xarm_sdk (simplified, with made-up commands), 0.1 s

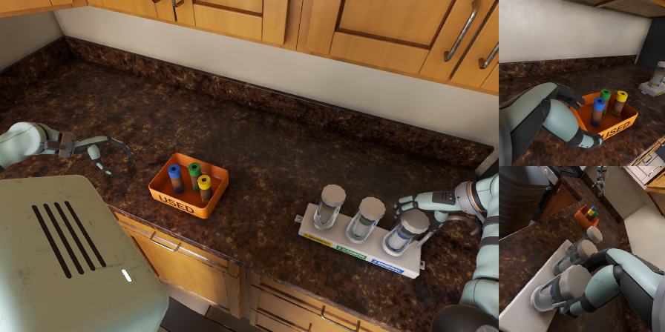R 556 -401 176, -1 0 -100, 3 100 0, 64, tips 12 1 105, 18 77 105, 3 77 106. L 374 331 175, -3 -75 -66, -100 4 -1, 56, tips 13 -5 104, 18 -74 105, 3 -73 105. Base. Camera 78 -210 777, 57 29 -77, 46 -89 1
right.set_servo_cartesian([556.3, -401.5, 176.4, 179.8, -0.3, 178.5])
right.set_gripper_position(670)
right.move_thumb(12.2, 1.2, 104.6)
right.move_index(18.3, 77.5, 105.3)
right.move_middle(2.9, 77.1, 105.7)
left.set_servo_cartesian([374.2, 330.7, 175.5, -179.5, -48.7, -92.8])
left.set_gripper_position(591)
left.move_thumb(12.6, -5.0, 104.4)
left.move_index(18.3, -73.9, 105.4)
left.move_middle(3.4, -73.4, 105.1)
base.move(0.0, 0.0, 0.0)

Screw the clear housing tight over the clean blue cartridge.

right.set_servo_cartesian([555.5, -401.0, 177.2, 180.2, -0.2, 177.3])
right.set_gripper_position(580)
right.move_thumb(13.2, 5.1, 104.6)
right.move_index(17.7, 72.3, 105.3)
right.move_middle(3.9, 72.1, 105.7)
left.set_servo_cartesian([374.2, 330.8, 175.5, -179.5, -48.7, -92.8])
left.move_thumb(12.3, -4.3, 104.4)
left.move_index(18.3, -74.1, 105.4)
left.move_middle(3.4, -73.7, 104.8)
